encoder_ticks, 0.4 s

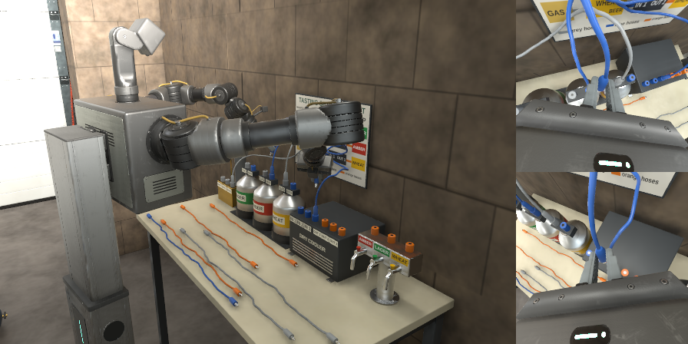R joints 106 53 -114 117 -38 -16 119, 591 -245 321, 56 37 -74, 50 -86 -6, 15. L joints 95 25 -88 94 -57 -16 118, 666 60 363, 52 -40 -75, -60 -80 1, 15. Torso joints 851. Base. Camera -467 -1131 785, 63 71 -30, 74 -67 -2
3251,2653,750,3378,1620,1863,3399,15,3126,2328,1041,3114,1396,1862,3394,15,851,0,0,2048

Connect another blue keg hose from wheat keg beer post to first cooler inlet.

3153,2570,770,3364,1700,1737,3435,0,3092,2190,1032,3062,1432,1751,3485,0,849,0,0,2048
